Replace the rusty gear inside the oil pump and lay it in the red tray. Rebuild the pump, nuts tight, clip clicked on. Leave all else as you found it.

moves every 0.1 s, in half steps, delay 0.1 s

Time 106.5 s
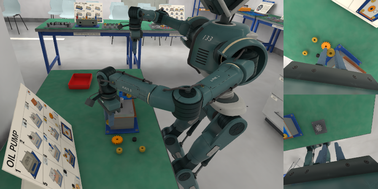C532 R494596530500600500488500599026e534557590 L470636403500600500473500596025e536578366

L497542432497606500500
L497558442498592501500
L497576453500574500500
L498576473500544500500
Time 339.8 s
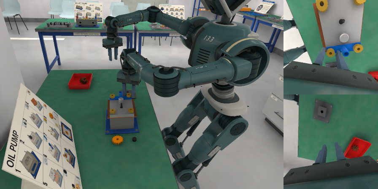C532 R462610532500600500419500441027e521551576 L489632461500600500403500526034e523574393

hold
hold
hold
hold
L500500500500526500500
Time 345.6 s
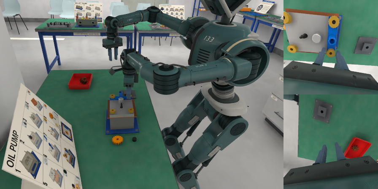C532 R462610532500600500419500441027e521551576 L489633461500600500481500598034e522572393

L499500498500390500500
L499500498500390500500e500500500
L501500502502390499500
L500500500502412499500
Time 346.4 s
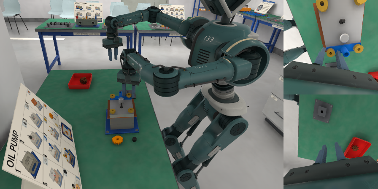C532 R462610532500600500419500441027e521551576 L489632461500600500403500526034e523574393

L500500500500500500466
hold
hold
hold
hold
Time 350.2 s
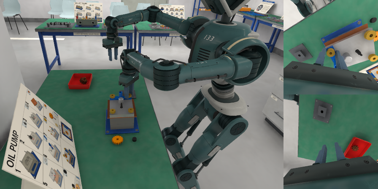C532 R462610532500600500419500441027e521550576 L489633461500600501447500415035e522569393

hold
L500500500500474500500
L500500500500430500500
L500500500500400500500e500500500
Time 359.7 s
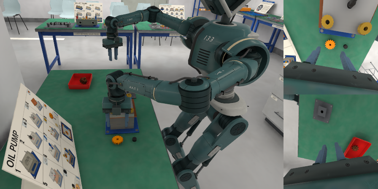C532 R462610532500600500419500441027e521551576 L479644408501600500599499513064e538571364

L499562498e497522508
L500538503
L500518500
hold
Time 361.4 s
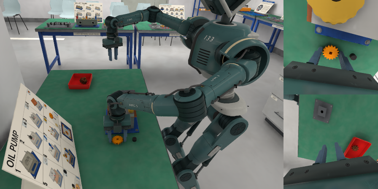C532 R462610532500600500419500441027e521551576 L479659408500600500599500512049e537579367

L500500500500500500490
L500500500500500500490
L500498500500500500490
L500486500
L500466500
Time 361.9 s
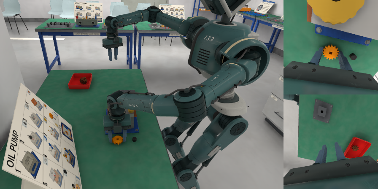C532 R462610532500600500419500441027e521551576 L479658408500600500599500513049e537578366

L500438503
L501414510e498454491
L502406530
L504410551
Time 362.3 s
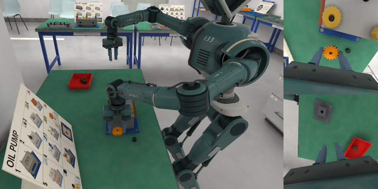C532 R462610532500600500419500441027e521551576 L479641411500600500599500513049e537570365

L506420571
L506430584
L506440590502498499500
L503450587
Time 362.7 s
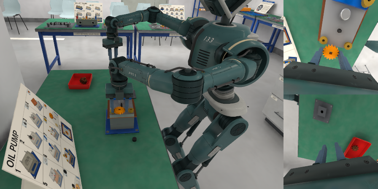C532 R462610532500600500419500441027e521551576 L481626428500600500599500513049e531564372

L503474571e472482547
L504500551
L502520530500500500500
L501526510
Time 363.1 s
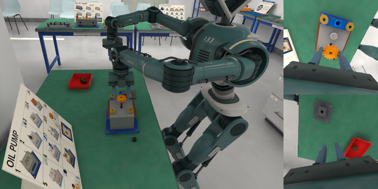C532 R462610532500600500419500441027e521551576 L481625440501600500599499513049e527563380

L500518500
hold
L500500500
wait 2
L500502500500498500500
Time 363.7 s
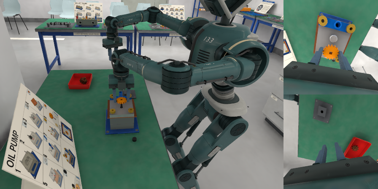C532 R462610532500600500419500441027e521551576 L481627440501600500599499514049e527564380

L499504498
L499510498
L500514500
L500518500
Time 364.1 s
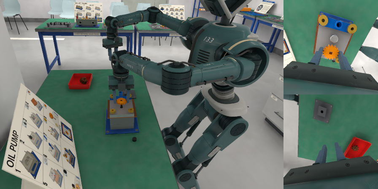C532 R462610532500600500419500441027e521551576 L481629440501600500599499514049e527565380

L500518500
hold
hold
hold
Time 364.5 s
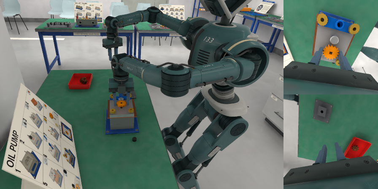C532 R462610532500600500419500441027e521551576 L481631440501600500599499514049e527567380

L500510500
L500518500
L500514500
hold
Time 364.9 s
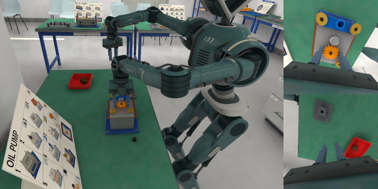C532 R462610532500600500419500441027e521551576 L481633440500600500599500514049e527568381

hold
L502504499502500499510
L502504499502500499509
L500504500
hold
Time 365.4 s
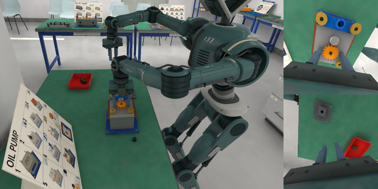C532 R462610532500600500419500441027e521551576 L481634440501600501599499514058e527568380

L501498502
L500486500498500501500
L500470500
L500456497
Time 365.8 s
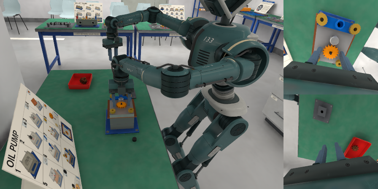C532 R462610532500600500419500441027e521551576 L481631440500600500599500514058e527567380

L505450490
L515468474
L525492458e523492459
L532522441500502500500e534504445
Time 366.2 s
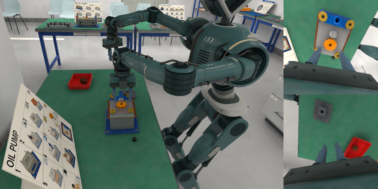C532 R462610532500600500419500441027e521551576 L485624433500600500599500514058e530563375

L539544432e542516438
L542556430e546520440
L541558428500502500500
L539560432
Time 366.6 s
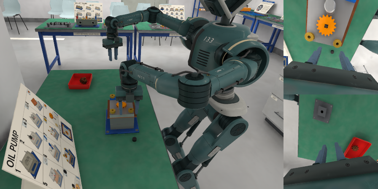C532 R462610532500600500419500441027e521551576 L492635420500600500599500513058e540567362

L536560440499502498500
L522558461
L512556480
L503544492
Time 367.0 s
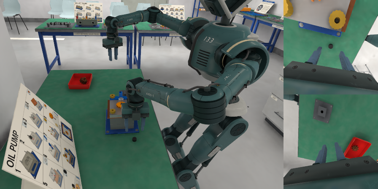C532 R462610532500600500419500441027e521551576 L498647410500600500599500512058e546573356

L502532499
L500516500
L498506501
hold
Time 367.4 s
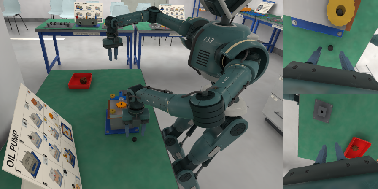C532 R462610532500600500419500441027e521551576 L498652410500600500599500512058e546575356

hold
L500512500500500500478
L498526501
L500532500
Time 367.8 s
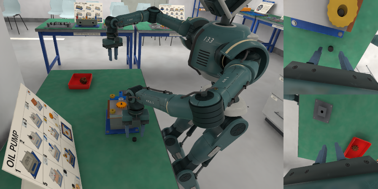C532 R462610532500600500419500441027e521551576 L498655410500600500599500512045e545576357

L500530500e495510507
L500518500e497500503
L500506500
hold
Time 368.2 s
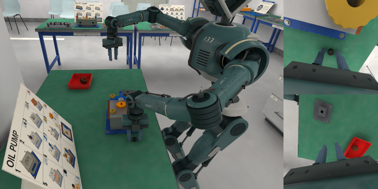C532 R462610532500600500419500441027e521551576 L498659410501600500599500512036e545577358

hold
L500500500500500500464
hold
L500500500
hold
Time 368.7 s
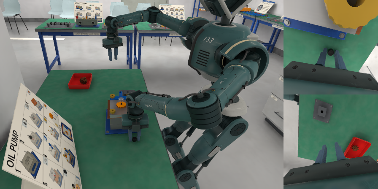C532 R462610532500600500419500441027e521551576 L498659410500600500599500512019e545577358

hold
hold
L500492500
L500480500
L500458500
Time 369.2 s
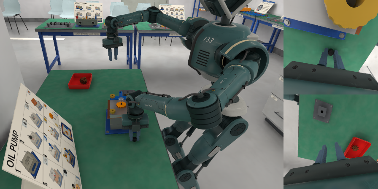C532 R462610532500600500419500441027e521551576 L498658410500600500599500512019e545576357

L500432500
L493414511
L483408530
L472418550
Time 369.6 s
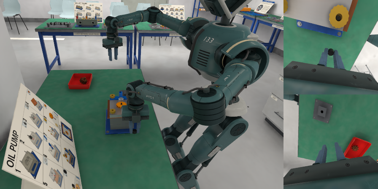C532 R462610532500600500419500441027e521551576 L497642412500600500599500512019e544570357

L462432567e451468547
L457444576e447472558
Re500498500 L454452581501500502500e447476567
L456466577
